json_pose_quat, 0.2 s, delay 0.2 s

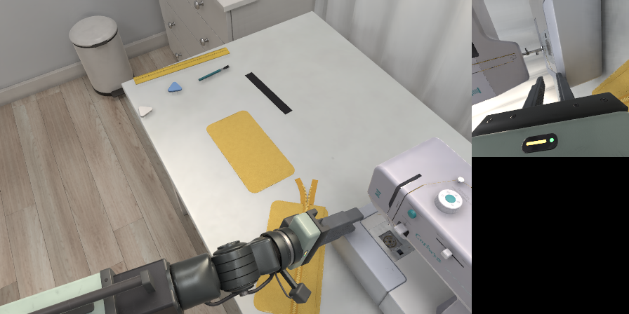R -40 -819 115, 1 -95 -30, 1 30 -95, 27. Camera -279 -494 805, 56 -24 -79, -47 -88 -6
{"arm": {"position": [-0.040, -0.819, 0.115], "rotation": [0.005, 0.000, 0.806, -0.592], "gripper": 0.027}}

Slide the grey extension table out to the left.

{"arm": {"position": [-0.038, -0.819, 0.111], "rotation": [0.004, 0.000, 0.812, -0.584], "gripper": 0.028}}
